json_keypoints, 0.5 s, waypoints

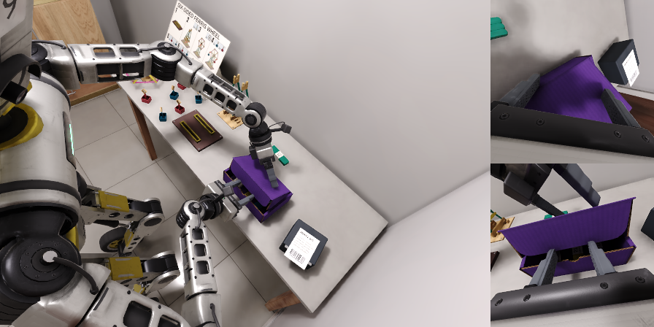R 461 -71 80, 87 26 -43, 29 -96 0, 54. L 569 -53 93, 18 -56 -81, -37 -80 48, 106. Base. Camera 248 -371 783, 31 46 -83, 91 -40 11
{"right": {"points": [356.6, -102.4, 131.6, 450.0, -35.9, 80.7, 471.0, -106.4, 80.3]}, "left": {"points": [547.6, 14.1, 189.4, 545.5, -103.6, 122.3, 592.0, -3.4, 62.7]}, "base": [0.0, 0.0, 0.000]}

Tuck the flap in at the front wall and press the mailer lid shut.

{"right": {"points": [359.4, -102.4, 130.6, 453.3, -36.1, 80.2, 474.1, -106.6, 79.9]}, "left": {"points": [546.6, 12.7, 181.5, 544.1, -104.7, 114.3, 590.2, -5.1, 54.7]}}
